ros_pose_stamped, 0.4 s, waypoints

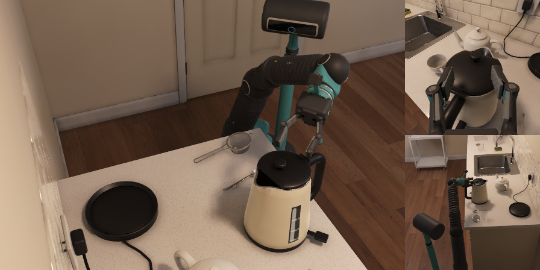R 571 321 1143, 94 -11 -32, -11 -99 2, 58. Camera 1349 449 1824, -69 -31 -65, -40 91 -1
pose: {position: {x: 0.5711, y: 0.3212, z: 1.1429}, orientation: {x: 0.812, y: -0.041, z: 0.581, w: 0.040}}
gripper: {position: 0.0581}

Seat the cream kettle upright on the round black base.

pose: {position: {x: 0.5301, y: 0.3574, z: 1.1195}, orientation: {x: 0.758, y: -0.133, z: 0.626, w: 0.126}}
